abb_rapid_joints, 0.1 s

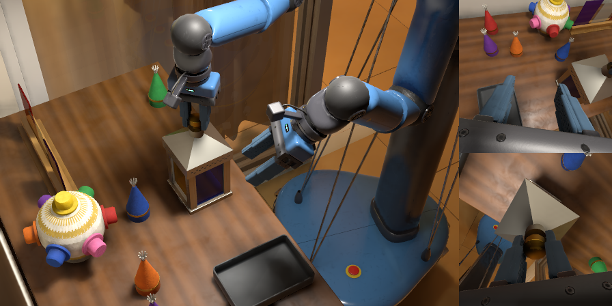R joints -37 45 66 0 -111 159, 550 145 226, 0 0 -100, 86 -52 0, 29. L joints 30 0 134 28 -96 151, 487 333 273, 69 -14 -71, -19 -98 0, 56. Torso joints 778. Base. Camera 760 1116 1233, -19 -64 -75, -96 28 0
T_ROB_R: MoveAbsJ [-37.5,44.9,66.1,0.0,-110.9,158.6], vmax, fine, tool0;
T_ROB_R: g_MoveTo 28.6;
T_ROB_L: MoveAbsJ [30.4,0.1,133.6,28.1,-96.1,151.2], vmax, fine, tool0;
T_ROB_L: g_MoveTo 56.0;
Set_torso [777.8];
Set_base [0.0,0.0,0.0];

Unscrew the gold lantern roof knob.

T_ROB_R: MoveAbsJ [-37.5,45.0,66.0,0.1,-110.9,132.1], vmax, fine, tool0;
T_ROB_R: g_MoveTo 0.0;
